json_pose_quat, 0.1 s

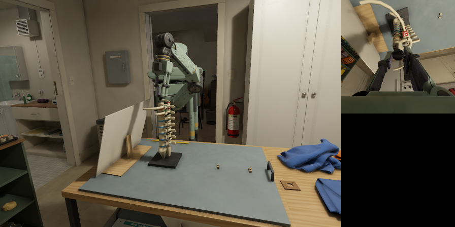R 745 106 1226, 22 -5 -97, 26 96 1, 28. Base. Camera 1627 413 1355, -93 -28 -24, -27 96 -4
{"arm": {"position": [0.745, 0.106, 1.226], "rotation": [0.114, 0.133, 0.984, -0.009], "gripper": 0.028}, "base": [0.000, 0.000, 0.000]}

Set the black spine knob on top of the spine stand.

{"arm": {"position": [0.746, 0.107, 1.223], "gripper": 0.018}}
